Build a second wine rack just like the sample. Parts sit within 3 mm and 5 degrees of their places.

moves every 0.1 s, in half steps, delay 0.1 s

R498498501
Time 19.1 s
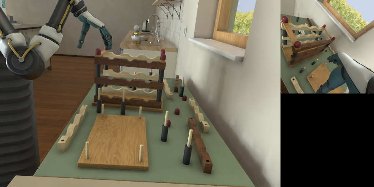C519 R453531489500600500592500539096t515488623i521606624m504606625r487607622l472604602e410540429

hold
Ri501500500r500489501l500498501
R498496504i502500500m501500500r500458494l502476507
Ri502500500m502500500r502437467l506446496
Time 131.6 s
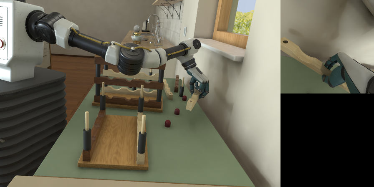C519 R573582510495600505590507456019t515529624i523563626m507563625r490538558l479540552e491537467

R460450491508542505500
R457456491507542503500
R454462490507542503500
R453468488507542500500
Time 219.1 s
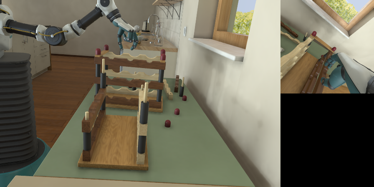C519 R488535536500600500600500491039t515520624i524574626m506574625r490540566l478539559e395529545

B524464553
B518473541
B510485524
hold
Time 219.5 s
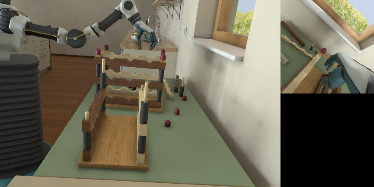C519 R509536556500600500600500505039t515520624i524574626m506574625r490540566l478539559e416530553

hold
hold
hold
hold
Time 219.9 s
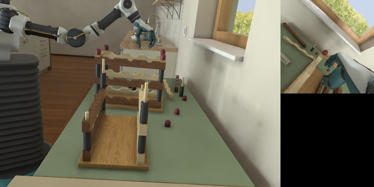C519 R507534557501600500600499505039t515520624i524574626m506574625r490540566l478539559e417530554

hold
hold
hold
hold
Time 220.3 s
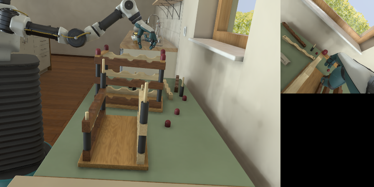C519 R509535556500600500600500505039t515520624i524574626m506574625r490540566l478539559e417530553

hold
hold
R495496524
R492496549
R490500581498502501500
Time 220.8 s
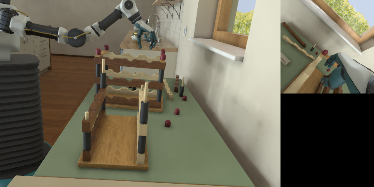C519 R508535557500600500600500505039t515520624i524574626m506574625r490540566l478539559e417530554

R487506599498502504500
R483522608498502504500
R478540604498504501500
R475562594498504501500
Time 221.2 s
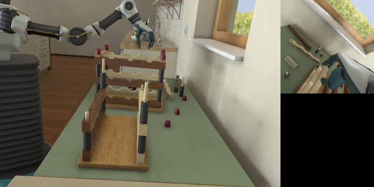C519 R506537575498600499600502504039t515520624i524574626m506574625r490540566l478539559e415529565

R473576584500504500500
R473588572
R473594560501502497500
R473594549501502497500
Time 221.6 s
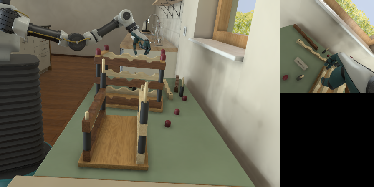C519 R502552592498600498600502502039t515520624i524574626m506574625r490540566l478539559e409538574

R473586541503502498500
R479570531
R484554521
R489536513
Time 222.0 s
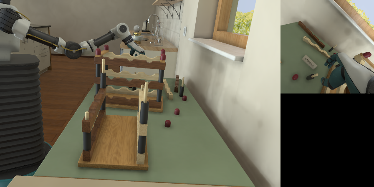C519 R498569600499600500600501501039t515520624i524574626m506574625r490540566l478539559e403550577

R491520508
hold
hold
hold
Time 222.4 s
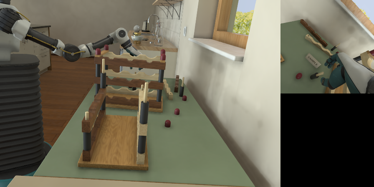C519 R496575602499600500600501501039t515520624i524574626m506574625r490540566l478539559e401553577

hold
R497518499501500497500
R496540498
R496568498
R499576498
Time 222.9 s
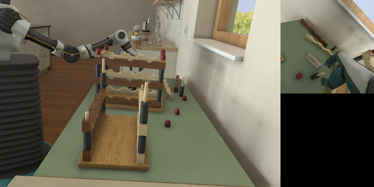C519 R496579602500600500600500501039t515520624i524574626m506574625r490540566l478539559e400556577

R497580499
R497566499
R496546500
R496528500
